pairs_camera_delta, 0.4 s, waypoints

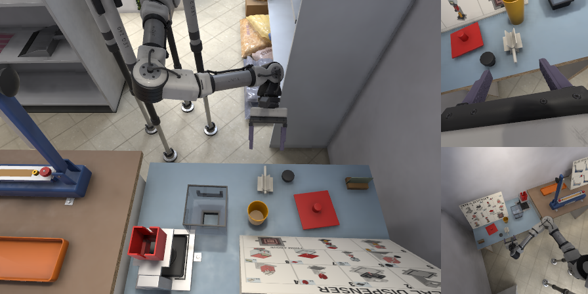R 147 -3 824, -3 99 12, -99 -4 9, 86. Base. Camera 1525, -5 -51 -86

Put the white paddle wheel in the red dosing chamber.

position x=-3 y=+79 z=+13 rotation rx=+0.0 ry=+0.0 rz=-0.1 grip=-53 | base forward=+0 left=+0 turn_left=+0.0
